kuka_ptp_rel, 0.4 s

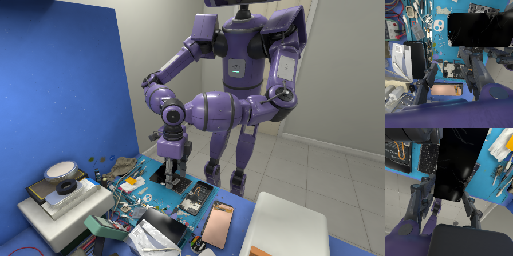R joints 53 42 -50 101 -126 92 -128, 485 -102 75, 0 0 -100, 11 -99 0, 75. L joints 71 25 -53 73 -125 88 -18, 608 -14 115, 7 -2 -100, -95 -31 -6, 60. Torso joints 515. Camera 980 297 563, -76 -46 -46, -52 85 0

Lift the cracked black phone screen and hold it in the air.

R: PTP_REL {A1 0.12, A2 0.44, A3 0.06, A4 0.63, A5 0.31, A6 0.12, A7 -0.59}
R: GRIP(65.8)
L: PTP_REL {A1 2.68, A2 -5.75, A3 -0.91, A4 -10.03, A5 1.64, A6 -0.62, A7 -2.55}
